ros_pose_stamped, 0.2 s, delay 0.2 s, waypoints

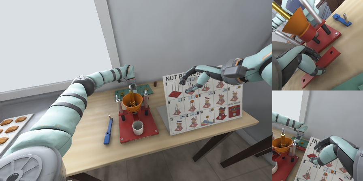R 490 23 1109, -11 49 -86, 85 49 18, 26, tips 13 20 105, 20 59 105, 6 59 105. L 543 295 879, -1 0 -100, 67 74 0, 27, tips 12 -17 104, 21 -55 106, 5 -56 105. Base. Head 28 29. Camera 175 43 1323, 66 41 -63, 46 -88 -9
right_pose: {position: {x: 0.4896, y: 0.0230, z: 1.1089}, orientation: {x: -0.463, y: -0.847, z: -0.198, w: 0.171}}
right_gripper: {position: 0.0263}
right_thumb: {thumb_x: 0.0130, thumb_y: 0.0197, thumb_z: 0.1046}
right_index: {index_x: 0.0204, index_y: 0.0587, index_z: 0.1053}
right_middle: {middle_x: 0.0058, middle_y: 0.0586, middle_z: 0.1052}
left_pose: {position: {x: 0.5431, y: 0.2947, z: 0.8795}, orientation: {x: -0.359, y: -0.933, z: 0.000, w: 0.003}}
left_gripper: {position: 0.0266}
left_thumb: {thumb_x: 0.0120, thumb_y: -0.0167, thumb_z: 0.1045}
left_index: {index_x: 0.0206, index_y: -0.0555, index_z: 0.1055}
left_middle: {middle_x: 0.0052, middle_y: -0.0562, middle_z: 0.1054}
base: {forward: 0.0000, left: 0.0000, turn_left: 0.000}
head: {pan: 0.489, tilt: 0.511}

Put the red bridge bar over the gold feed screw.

right_pose: {position: {x: 0.4901, y: 0.0231, z: 1.1086}, orientation: {x: -0.464, y: -0.846, z: -0.196, w: 0.175}}
right_gripper: {position: 0.0262}
right_thumb: {thumb_x: 0.0130, thumb_y: 0.0198, thumb_z: 0.1046}
right_middle: {middle_x: 0.0058, middle_y: 0.0580, middle_z: 0.1052}
left_pose: {position: {x: 0.5431, y: 0.2947, z: 0.8945}, orientation: {x: -0.359, y: -0.933, z: 0.001, w: 0.003}}
left_gripper: {position: 0.0123}
left_thumb: {thumb_x: 0.0144, thumb_y: -0.0382, thumb_z: 0.0988}
left_index: {index_x: 0.0185, index_y: -0.0452, index_z: 0.1025}
left_middle: {middle_x: 0.0047, middle_y: -0.0465, middle_z: 0.1016}
base: {forward: 0.0000, left: 0.0006, turn_left: -0.001}
head: {pan: 0.472, tilt: 0.514}
